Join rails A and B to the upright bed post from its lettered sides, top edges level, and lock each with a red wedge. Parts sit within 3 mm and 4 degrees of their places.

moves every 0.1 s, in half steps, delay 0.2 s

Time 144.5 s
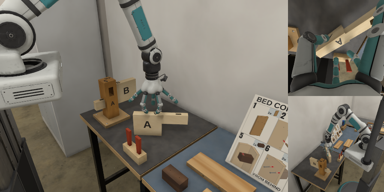C526 R507624463500600500490500401067t500459646i613464629m524534646r476534646l387464629e467470437

R499546496t500504500m497496500
R498532498t500504500m498496500r502497500
R498518498t500504500m498496500r503497500
R498506498t500504500m497496500r503497500
Rt500504500r502497500
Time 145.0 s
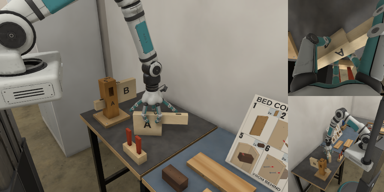C526 R507637463500600500489500401055t500465646i613464629m521528646r478529646l387464629e472480440

Rt500504500m497497500r502497500
Rt500504500m497496500r502497500
Rt500504500r502497500
Rt500504500m497496500r502497500
Rt500504501m501500500r502497501
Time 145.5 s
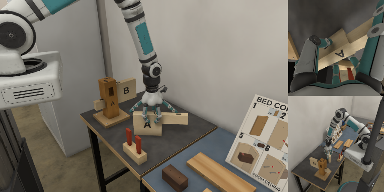C526 R507637463500600501489501401044t500471646i613464629m517524647r482525646l387464629e473481440

Rt500504500r502497500
Rt500505500m501501500r503496500
Rt500501499m499498499r501499499
Rt500512494i497501502m493490495r507490495l502501502
R500496498t500522486i494502505m487481489r512481488l505501505
R500486498t500530480i494502505m483477484r516476483l506502505
